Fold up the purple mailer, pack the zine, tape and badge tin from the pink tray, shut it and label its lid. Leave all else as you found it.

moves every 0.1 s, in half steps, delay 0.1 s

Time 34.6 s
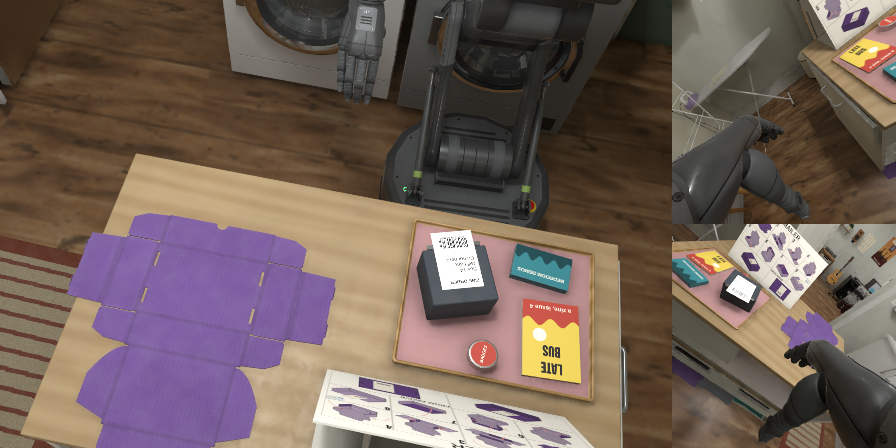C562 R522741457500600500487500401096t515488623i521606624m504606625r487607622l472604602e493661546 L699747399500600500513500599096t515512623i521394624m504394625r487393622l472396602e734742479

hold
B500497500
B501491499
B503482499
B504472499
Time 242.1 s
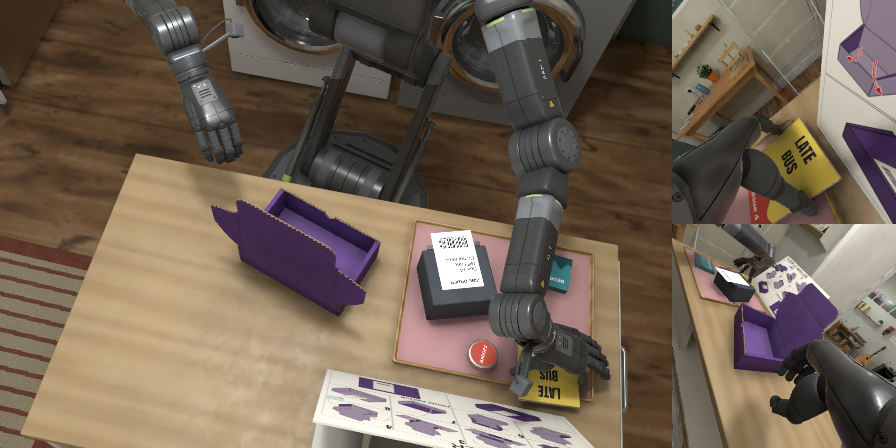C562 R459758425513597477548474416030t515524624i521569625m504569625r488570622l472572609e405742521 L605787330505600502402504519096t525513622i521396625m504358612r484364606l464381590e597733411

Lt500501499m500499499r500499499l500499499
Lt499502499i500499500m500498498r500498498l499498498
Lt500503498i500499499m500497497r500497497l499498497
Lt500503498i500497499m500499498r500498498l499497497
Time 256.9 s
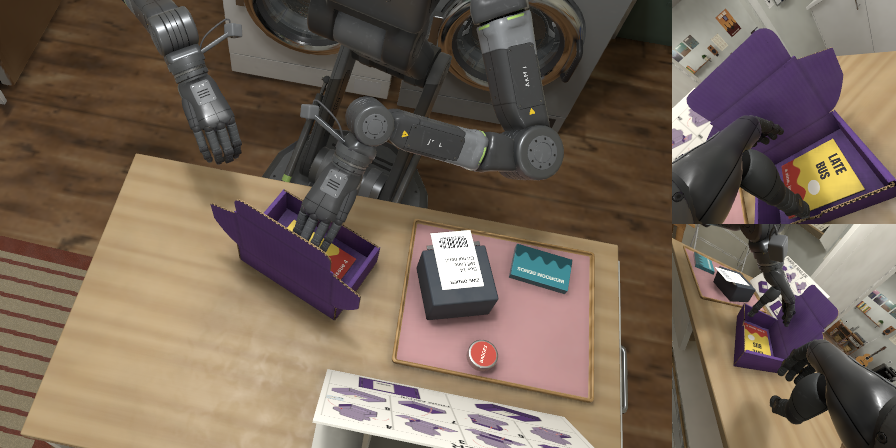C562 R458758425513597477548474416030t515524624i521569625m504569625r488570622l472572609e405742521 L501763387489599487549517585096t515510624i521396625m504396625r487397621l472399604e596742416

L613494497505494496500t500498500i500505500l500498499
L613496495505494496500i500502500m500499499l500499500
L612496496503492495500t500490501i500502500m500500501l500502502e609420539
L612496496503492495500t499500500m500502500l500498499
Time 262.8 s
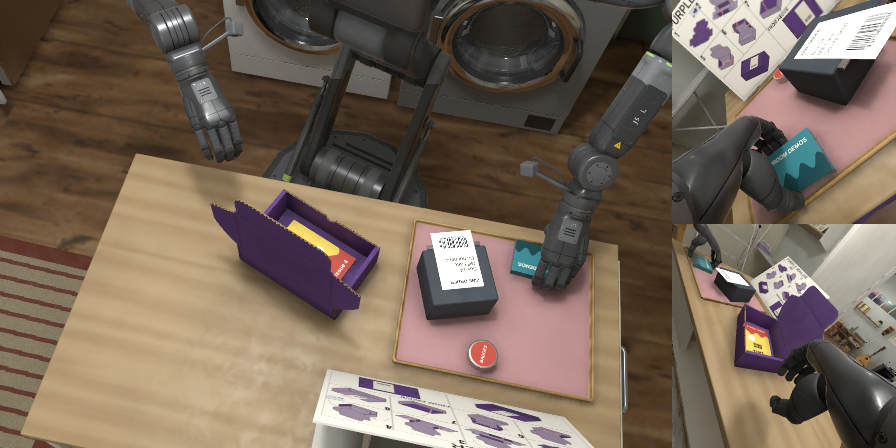C562 R459758426513596477548474416030t515524624i521569625m504569625r488570622l472572609e405742521 L609787383504600500530499595069t512502624i521417626m504420625r487420621l473416611e646681448

Li500505500m500499500r500499500
Lt503497501i500505500
Lt503495501i500501500m500501500r500501500
Lt503488501i500503499m500503499r500501500
Lt503482502i500506499m500504499r500502500
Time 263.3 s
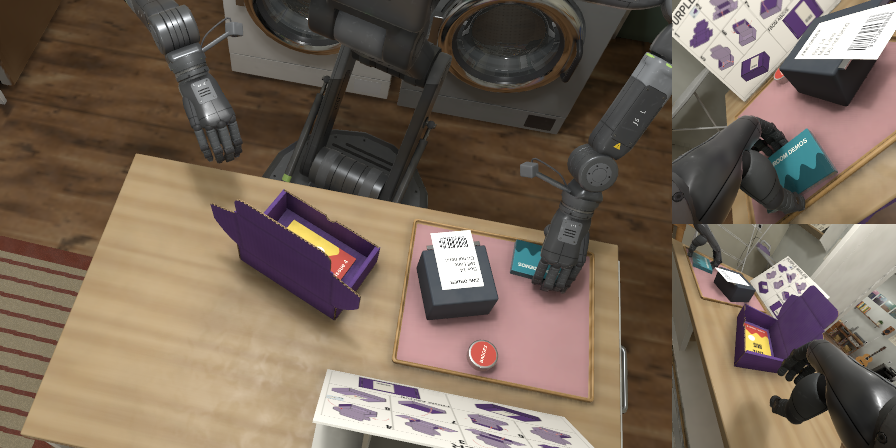C562 R458758425513597477548474416030t515524624i521569625m504569625r488570622l472572609e405742521 L609787382504600500530499595069t512504624i521421626m504419626r487421622l472410609e646681448

Lt503481501i500507499m500504499r500502500
Lt503481501i500508499
hold
Lm500504499r500502500
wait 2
L502504494
L502490494
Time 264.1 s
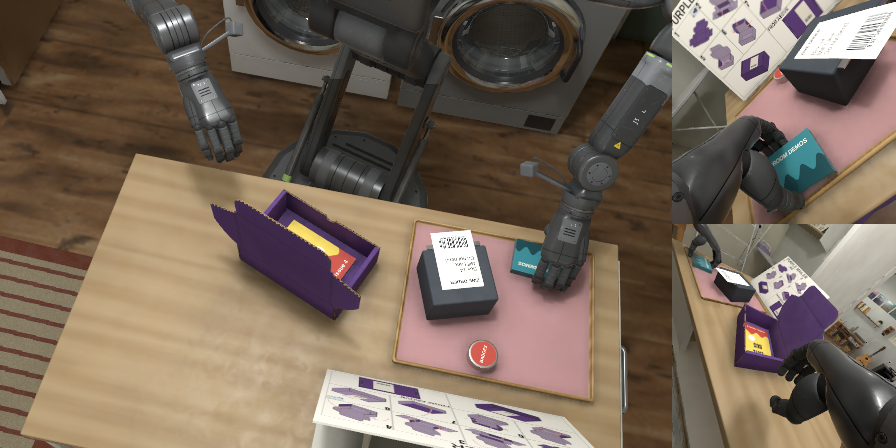C562 R459758426513596477548474416030t515524624i521569625m504569625r488570622l472572609e405742521 L609787383504600500530499595066t512502624i521422625m504422625r487422622l472410609e646681448

L502452494
L495412494
L467400499497502501500t500483501i500509499m500504500
L432416504497504501500
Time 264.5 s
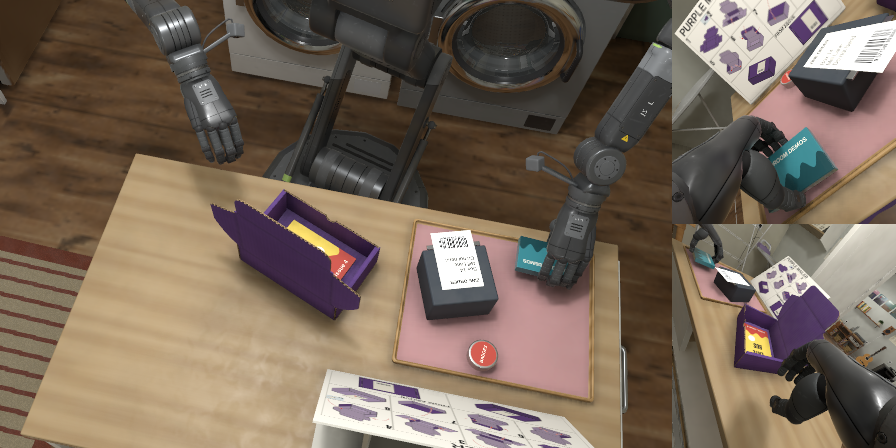C562 R459758425512597477548474416030t515524624i521569625m504569625r488570622l472572609e405742521 L610779382503600498530501595065t515501624i521421625m504421625r487422622l472410609e645674451

L406444506499506502500
L396466504500508500500t499483501
L388482504500508500500
L387488505500508500500
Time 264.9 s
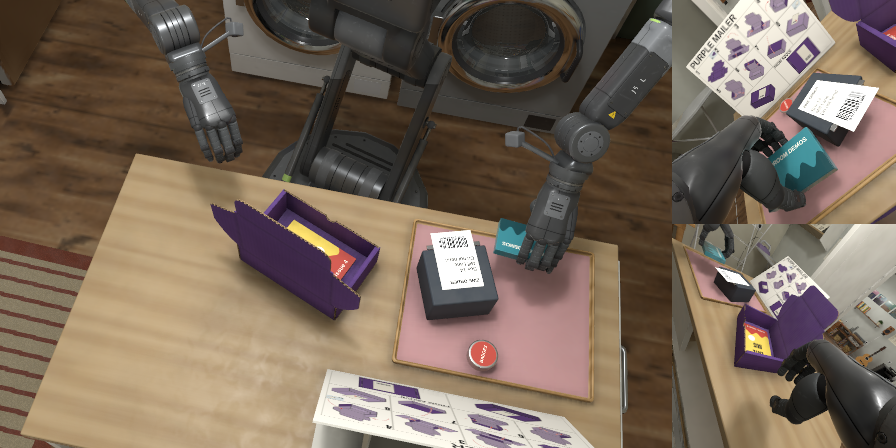C562 R459758425513597477548474416030t515524624i521569625m504569625r488570622l472572609e405742521 L593766383503600497534502594065t514501624i521421625m504421625r487422622l472410609e643668449

L386492507499508502500
L388496508499508502500
L386496507499508502500
L387498505500508500500
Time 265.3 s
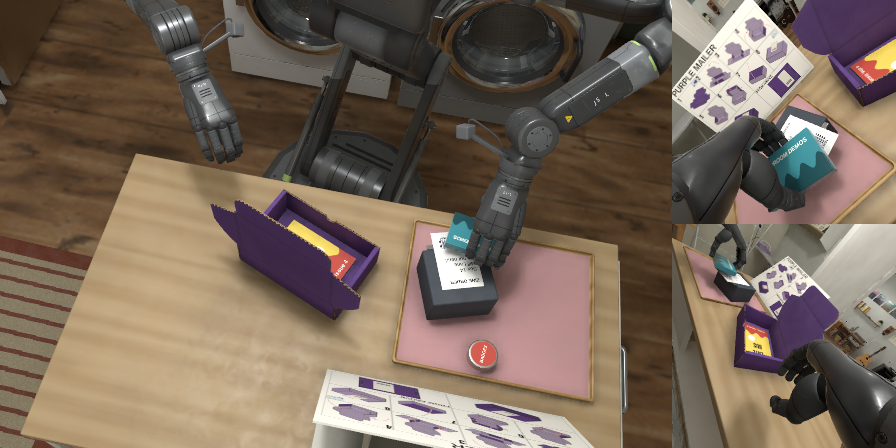C562 R459758425512597477548474416030t515524624i521569625m504569625r488570622l472572609e405742521 L570765384502600497539502592065t513501624i521421625m504421625r487422622l472410609e643685441

L387498505500508500500t499483501m500505499
L387498505500508500500
L386498507497508501500
L388498508497508501500
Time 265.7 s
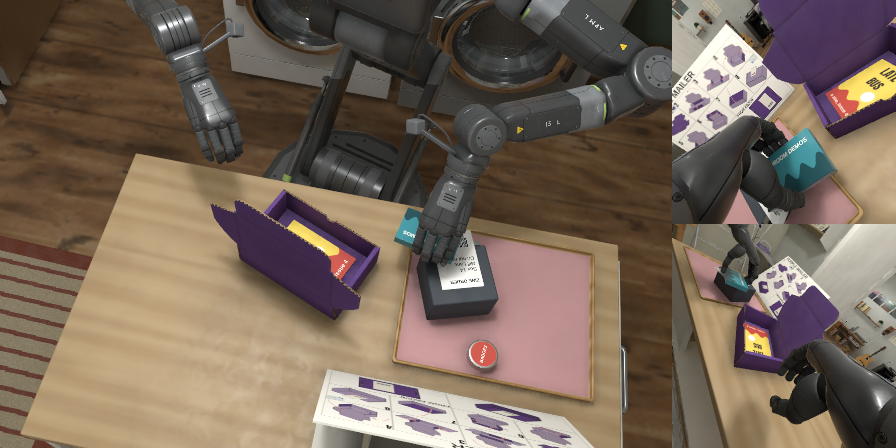C562 R459758425512597477548474416030t515524624i521569625m504569625r488570622l472572609e405742521 L548765384501600497544502590065t513501624i521421625m504421625r487422622l472410609e634716430

L388498508500508500500e394582449
L388498508500508500500e392564453
L386498507499508502500e388552458
L388500508497508501500
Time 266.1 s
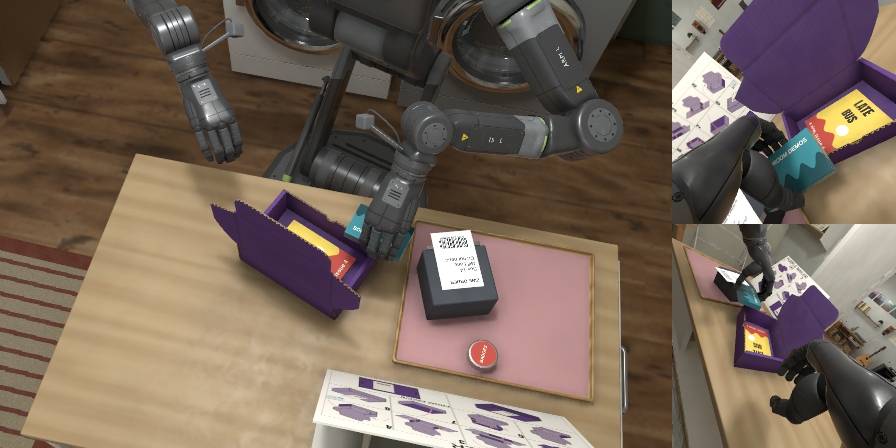C562 R459758425512597477548474416030t515524624i521569625m504569625r488570622l472572609e405742521 L525765386501600496549503587065t513501624i521421625m504421625r487422622l472410609e613734420

L389500506497508501500
L392504509500508500500
L398514508500506500500
L413522506499506502500
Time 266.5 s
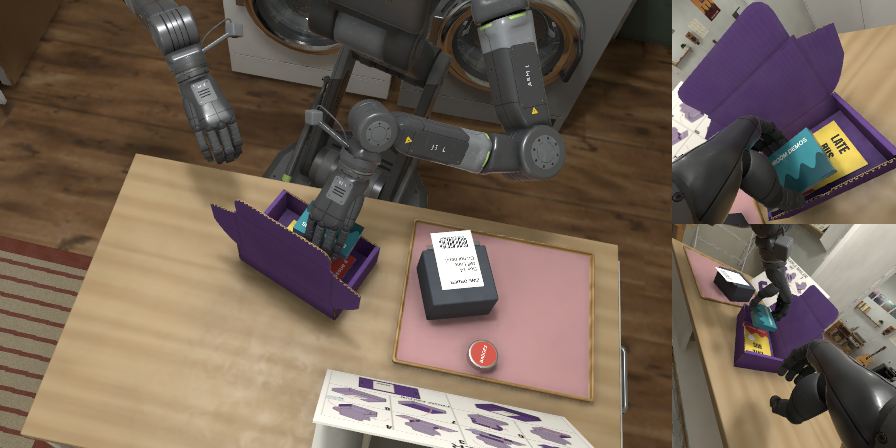C562 R458758425513597477548474416030t515524624i521569625m504569625r488570622l472572609e405742521 L502765387501600496553503584065t513501624i521421625m504421625r487422622l472410609e590742414

L448518505
L483506503
hold
L504498501
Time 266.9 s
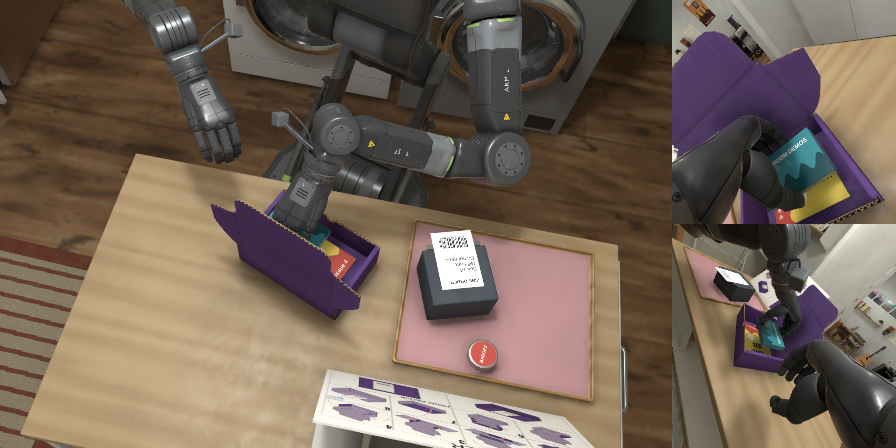C562 R458758425513597477548474416030t515524624i521569625m504569625r488570622l472572609e405742521 L490769387501600495556504583065t513501624i521421625m504421625r487422622l472410609e579744414

hold
hold
hold
L506498502
hold
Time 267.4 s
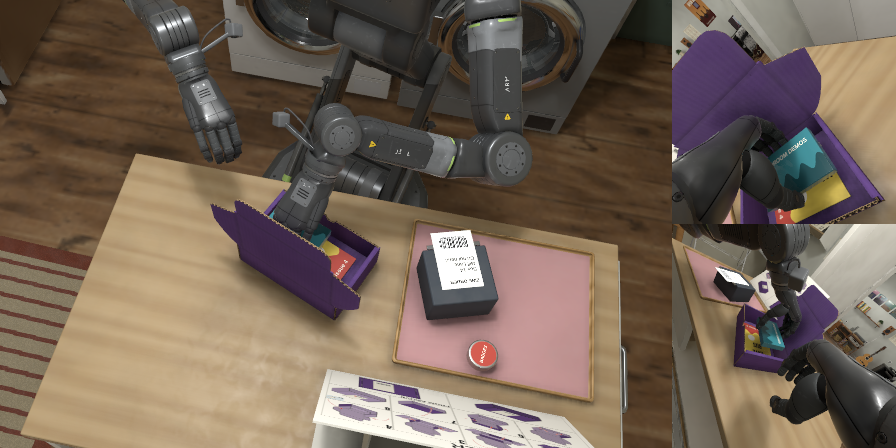C562 R458758425513597477548474416030t515524624i521569625m504569625r488570622l472572609e405742521 L490769387500600495556504583065t513501624i521421625m504421625r487422622l472410609e580744414

hold
hold
L502522501
L500546500
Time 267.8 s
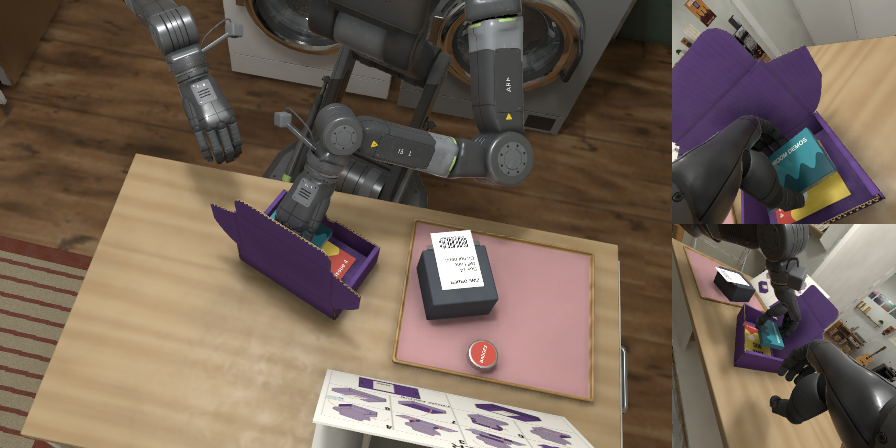C562 R458758425513597477548474416030t515524624i521569625m504569625r488570622l472572609e405742521 L491769387500600495556504583065t513501624i521421625m504421625r487422622l472410609e580744414

L503562499e510514514
L501556498
L503544499
L501530503
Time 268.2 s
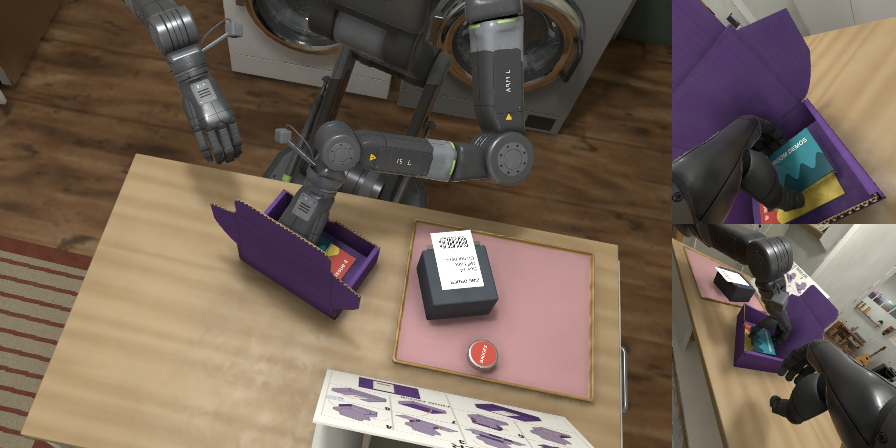C562 R458758425513597477548474416030t515524624i521569625m504569625r488570622l472572609e405742521 L491781387501600495556504583065t513501624i521421625m504421625r487422622l472410609e582747417

L502524501t499483500
L500522500
L502514501
hold
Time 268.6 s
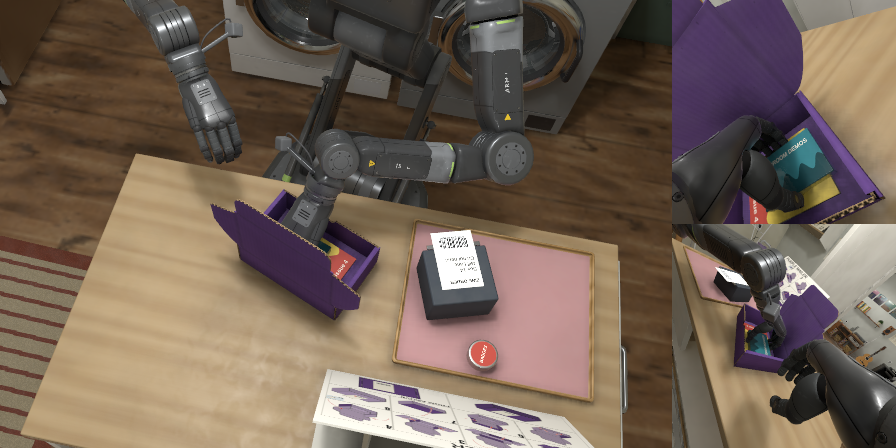C562 R458758425513597477548474416030t515524624i521569625m504569625r488570622l472572609e405742521 L491786387500600495556504583065t512501624i521421625m504421625r487421622l472410609e582749418

hold
L500498500
hold
hold
hold
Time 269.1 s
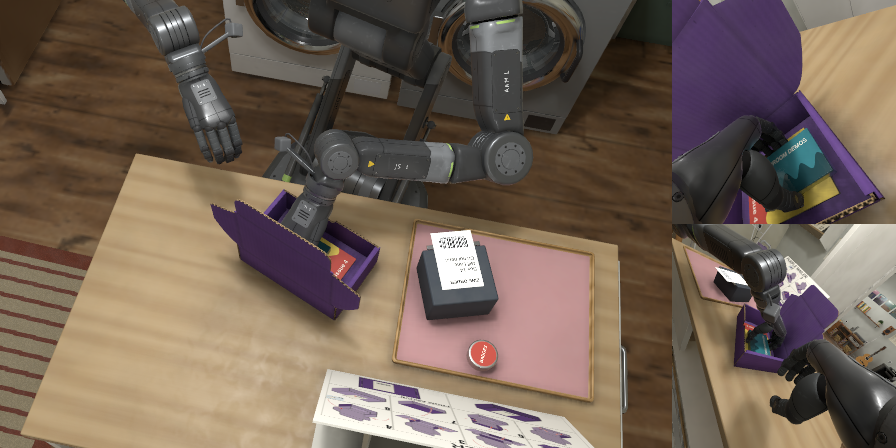C562 R458758425513597477548474416030t515524624i521569625m504569625r488570622l472572609e405742521 L490786387501600495556504583065t512501624i521421625m504421625r487421622l472410609e582749418

L502498501
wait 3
Lt501484501i500508499
L500498500500500500500t500492501i500504500m500503500r500501500
Lt499500500i500499500m500499500r500499500
Lt500501500l500499500
L502498501t500501500i500498500m500498500r500498500l500498499
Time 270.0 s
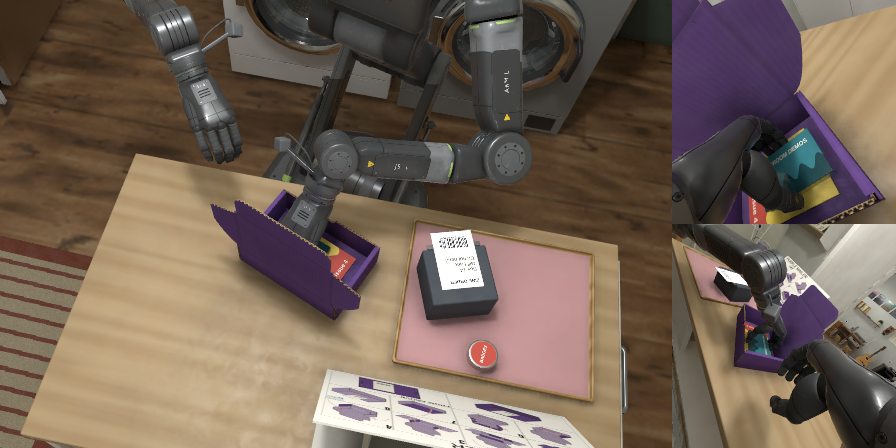C562 R458758425513597477548474416030t515524624i521569625m504569625r488570622l472572609e405742521 L490786387501600495556503583068t512502624i521420625m504420626r487420622l472410609e582749418

Lt500502500i500498500m500498500r500498500l500497499
Lt500503500i500497500m500497500r500496500l500496498
Lt502506500i500488500m500488500r500487500l500493497
Lt503503501i500487500m500487500r500486500
Lt503499501
